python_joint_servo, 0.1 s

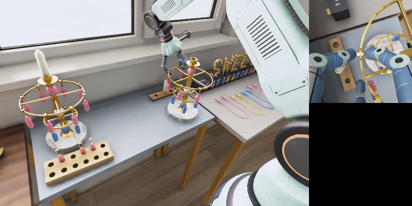R joints 5 39 76 -32 70 -122, 535 -171 208, -19 -49 -85, -70 67 -24, 45, tips 0 -17 146, 14 8 147, -51 30 147. Torso joints 270. Base. Camera -16 363 574, 63 -46 -62, -54 -84 7
arm.servo_j([0.079, 0.687, 1.323, -0.558, 1.219, -2.132])
arm.gripper.move(0.045)
arm.move_thumb(0.000, -0.017, 0.146)
arm.move_index(0.014, 0.008, 0.147)
arm.move_middle(-0.051, 0.030, 0.147)
torso.move(0.270)
base.move(0.000, 0.000, 0.000)

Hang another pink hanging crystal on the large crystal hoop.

arm.gripper.move(0.049)
arm.move_thumb(0.000, -0.020, 0.147)
arm.move_index(0.016, 0.009, 0.147)
